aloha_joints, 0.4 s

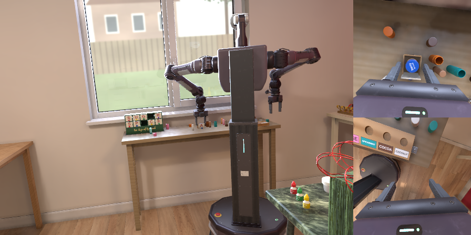R joints 95 51 -117 109 -67 -4 102, 428 -227 121, 0 0 -100, 71 -71 0, 90. L joints 77 75 -115 112 -46 -29 143, 395 360 40, 23 10 -97, 40 -91 0, 59. Torso joints 767. Base. Camera -1686 -47 481, 94 28 -17, 27 -96 -7
[1.336, 1.305, -2.009, 1.948, -0.797, -0.500, 2.489, 0.54, 1.661, 0.882, -2.041, 1.904, -1.166, -0.077, 1.781, 0.82, 0.767, 0.000, 0.000, 0.000]

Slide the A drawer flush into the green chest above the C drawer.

[1.341, 1.287, -1.993, 1.923, -0.878, -0.409, 2.520, 0.54, 1.661, 0.882, -2.041, 1.904, -1.166, -0.077, 1.780, 0.82, 0.767, 0.000, 0.000, 0.000]
